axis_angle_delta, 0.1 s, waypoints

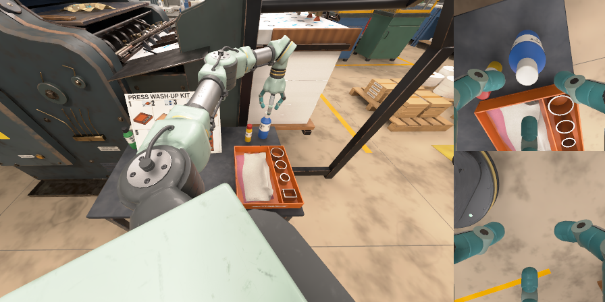R 302 -353 202, 0 -1 -100, 8 -100 1, 55, tips 0 -35 146, 31 18 146, -31 18 146. L 565 520 191, 0 -1 -100, 97 -26 0, 55, tips 0 35 147, 31 -17 147, -31 -18 147. Base. Head 60 48. Camera 65 69 601, 33 58 -75, 86 -51 0

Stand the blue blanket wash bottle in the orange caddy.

right position: 0.0 0.0 0.0; rotation: 0.98 -0.18 -0.10 0.1; gripper: 5.6; thumb: 0.0 0.0 0.0; index: 0.1 0.1 0.0; middle: 0.0 0.0 0.0
left position: 0.6 1.0 -0.4; rotation: 0.59 -0.75 -0.30 0.6; gripper: 5.6; thumb: 0.0 0.0 0.0; index: 0.0 -0.1 0.0; middle: 0.0 0.0 0.0
base: 0.0 0.0 -0.1
head: -0.5 0.0
